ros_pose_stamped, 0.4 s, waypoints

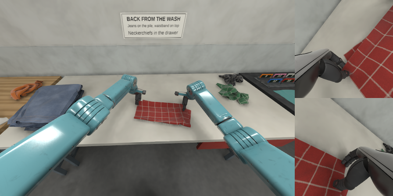R 643 -253 840, -14 6 -99, 93 -34 -15, 53, tips 15 13 124, 21 81 125, 4 81 125. L 665 69 846, -23 5 -97, -95 22 24, 0, tips 16 -46 122, 23 -54 126, 3 -45 123. Base. Head 0 42. Camera 156 0 1358, 74 0 -67, 0 -100 0
right_pose: {position: {x: 0.6428, y: -0.2530, z: 0.8402}, orientation: {x: -0.817, y: -0.571, z: 0.041, w: 0.064}}
right_gripper: {position: 0.0532}
right_thumb: {thumb_x: 0.0145, thumb_y: 0.0128, thumb_z: 0.1244}
right_index: {index_x: 0.0210, index_y: 0.0808, index_z: 0.1255}
right_middle: {middle_x: 0.0043, middle_y: 0.0811, middle_z: 0.1253}
left_pose: {position: {x: 0.6649, y: 0.0686, z: 0.8457}, orientation: {x: 0.619, y: -0.776, z: -0.093, w: 0.077}}
left_gripper: {position: 0.0000}
left_thumb: {thumb_x: 0.0159, thumb_y: -0.0457, thumb_z: 0.1225}
left_index: {index_x: 0.0230, index_y: -0.0535, index_z: 0.1259}
left_middle: {middle_x: 0.0035, middle_y: -0.0455, middle_z: 0.1230}
base: {forward: 0.0000, left: 0.0000, turn_left: 0.000}
head: {pan: 0.000, tilt: 0.736}

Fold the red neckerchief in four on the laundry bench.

right_pose: {position: {x: 0.6600, y: -0.2541, z: 0.8377}, orientation: {x: -0.819, y: -0.569, z: 0.044, w: 0.064}}
right_gripper: {position: 0.0554}
right_thumb: {thumb_x: 0.0147, thumb_y: 0.0128, thumb_z: 0.1244}
right_index: {index_x: 0.0201, index_y: 0.0845, index_z: 0.1247}
right_middle: {middle_x: 0.0039, middle_y: 0.0821, middle_z: 0.1258}
left_pose: {position: {x: 0.6655, y: 0.0696, z: 0.8455}, orientation: {x: 0.619, y: -0.776, z: -0.093, w: 0.077}}
left_gripper: {position: 0.0001}
left_thumb: {thumb_x: 0.0187, thumb_y: -0.0689, thumb_z: 0.1104}
left_index: {index_x: 0.0195, index_y: -0.0329, index_z: 0.1155}
left_middle: {middle_x: 0.0045, middle_y: -0.0410, middle_z: 0.1204}
base: {forward: 0.0001, left: -0.0001, turn_left: 0.000}
head: {pan: 0.000, tilt: 0.738}
